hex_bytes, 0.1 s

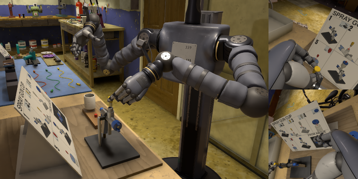R -214 197 1087, 46 34 -82, -87 36 -34, 96, tips 15 -12 123, 21 106 124, 4 106 125, -13 107 122, -28 104 102. L -71 313 755, -75 64 18, 26 2 97, 3, tips 16 -35 125, 16 -59 125, 6 -46 63, -10 -43 56, -22 -42 51. Base. Camera 1311, 0 35 94, 100 -1 0

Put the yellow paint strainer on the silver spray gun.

8008008008008008000008008008008008008008008008008008008008008008007ED7FF810800800800FFF800800800800800800800800800800800800800800800800800800
